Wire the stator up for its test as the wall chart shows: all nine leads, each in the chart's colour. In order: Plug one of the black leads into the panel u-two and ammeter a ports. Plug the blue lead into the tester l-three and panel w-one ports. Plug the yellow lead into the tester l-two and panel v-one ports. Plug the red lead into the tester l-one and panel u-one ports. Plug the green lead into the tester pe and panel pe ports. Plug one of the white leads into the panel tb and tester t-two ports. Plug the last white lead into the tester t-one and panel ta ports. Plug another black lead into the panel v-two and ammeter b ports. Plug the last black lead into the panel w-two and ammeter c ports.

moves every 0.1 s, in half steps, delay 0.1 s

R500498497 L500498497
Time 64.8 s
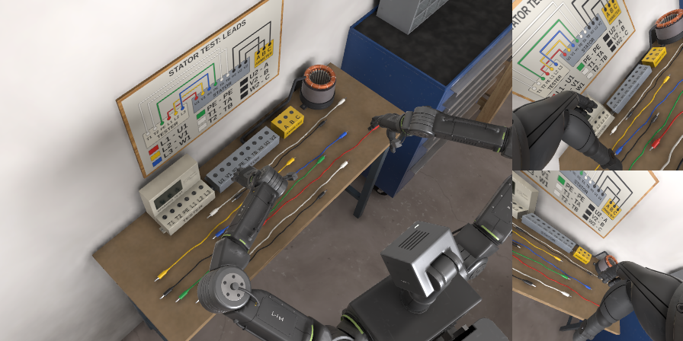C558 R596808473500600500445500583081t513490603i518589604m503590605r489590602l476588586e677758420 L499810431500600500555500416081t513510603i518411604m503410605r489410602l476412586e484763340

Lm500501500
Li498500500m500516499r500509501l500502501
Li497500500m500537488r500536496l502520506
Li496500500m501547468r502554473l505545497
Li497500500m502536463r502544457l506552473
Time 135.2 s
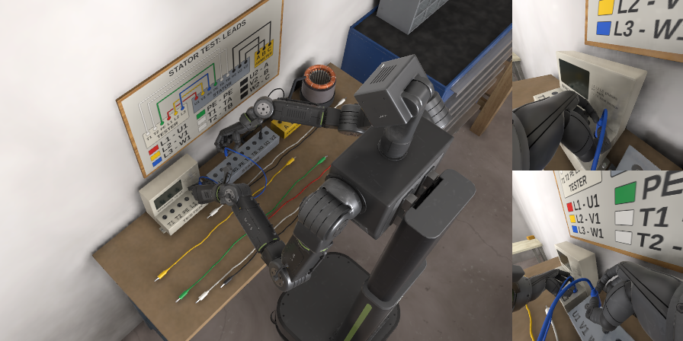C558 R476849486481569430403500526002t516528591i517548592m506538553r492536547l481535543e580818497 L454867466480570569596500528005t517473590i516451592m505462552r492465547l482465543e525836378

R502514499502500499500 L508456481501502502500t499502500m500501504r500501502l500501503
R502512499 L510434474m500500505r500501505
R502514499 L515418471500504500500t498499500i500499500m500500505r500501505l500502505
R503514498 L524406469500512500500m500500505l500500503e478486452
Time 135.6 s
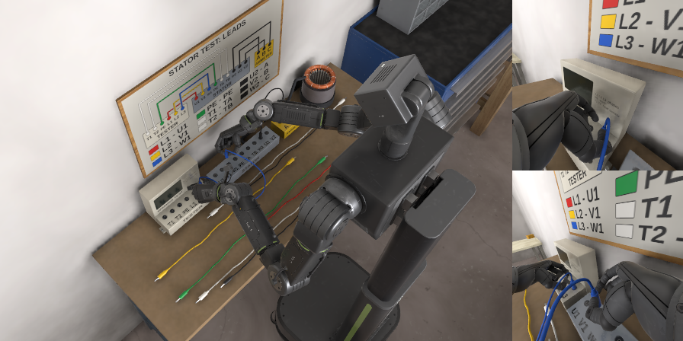C558 R476853486482569430403500526002t516528591i517548592m506538553r492536547l481535543e580818496 L455860464480569569596500528009t516477590i515447592m505463556r492466549l482466545e524835374

R503514500 L537404469500522500500m500501504l500500502e469480438
R503514500 L563430464500530500500m500501504r500500502l501500501e483476422
R503514500 L585464460500534500500l500500501e504474411
R503514498 L598500457500534500500l500500501e522470404
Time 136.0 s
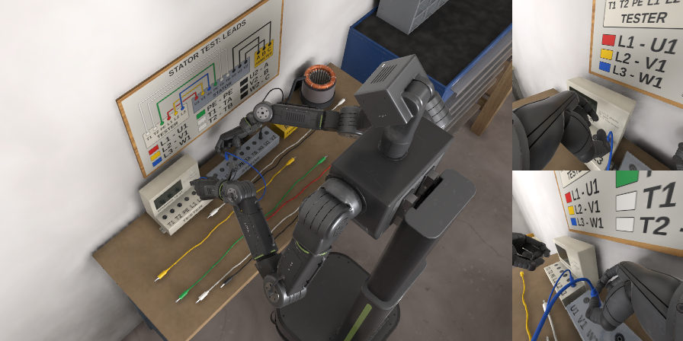C558 R476855486482569430403500526002t516528591i517548592m506538553r492536547l481535543e579818495 L461844458487569571598500517009t515476590i515446592m505463561r492466553l482466548e521832363

R503514498 L599526461500532500500r500500502l500500501e530468411
R503514500 L574556475500528500500l501501502
R503512500 L547576489500522500500
R501510502 L520560497500514500500
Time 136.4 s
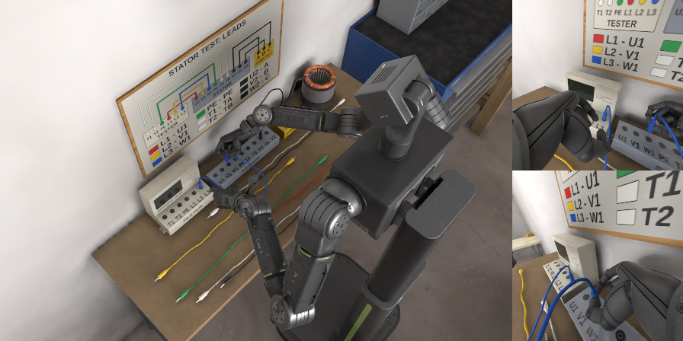C558 R476858486482570431403500526002t516528591i517548592m506538553r492536547l481535543e578819494 L478847451501569572600501498009t515476590i515446592m505463562r492466555l482467549e526827348

L510530500
hold
hold
hold
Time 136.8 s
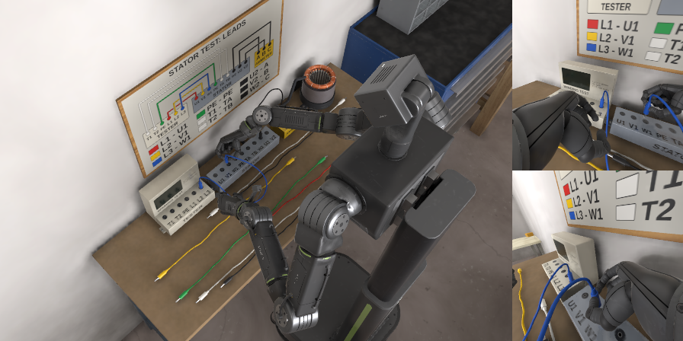C558 R476860486482570430403500526002t516528591i517548592m506538553r492536547l481535543e578819494 L480855451505569572600501492009t515476590i515446592m505463562r492466556l482468550e528826346

R506504505 L502500499
R507512509
R507516512
R505516509
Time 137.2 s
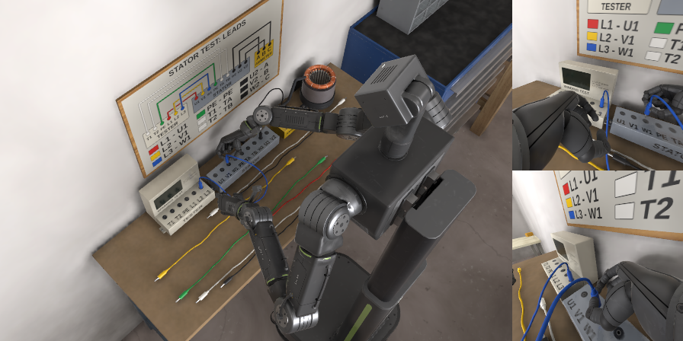C558 R476860487482570431403500526002t516528591i517548592m506538553r492536547l481535543e578819494 L481855451506569572600501492009t515476590i515446592m505463562r492466556l482468550e528826346

R505514506
R504514502
hold
L503498500
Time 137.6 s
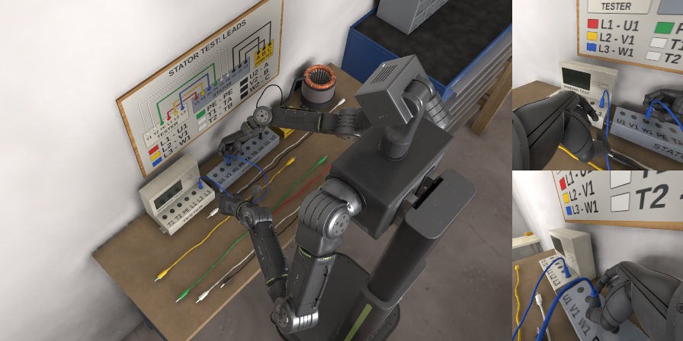C558 R477863488482570430403500526002t516528591i517548592m506538553r492536547l481535543e577818493 L480855451505569572600501492009t515476590i515446592m505463562r492466556l482468550e528826346

R503500500
hold
hold
hold
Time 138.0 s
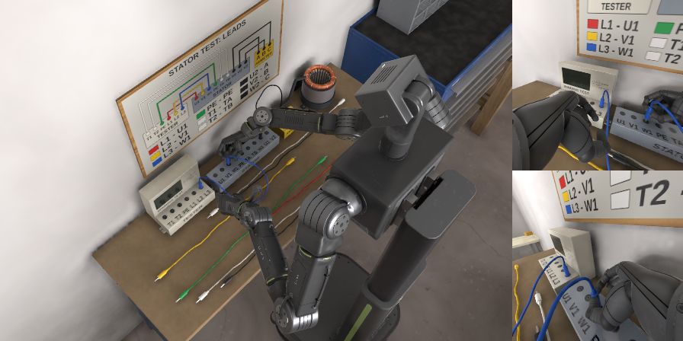C558 R477864488482570431403500526002t516528591i517548592m506538553r492536547l481535543e577818493 L481855451505569572600501492009t515476590i515446592m505463562r492466556l482468550e528826346

R504500502
R506502505
R506506505
R507510502t502514492i501488492
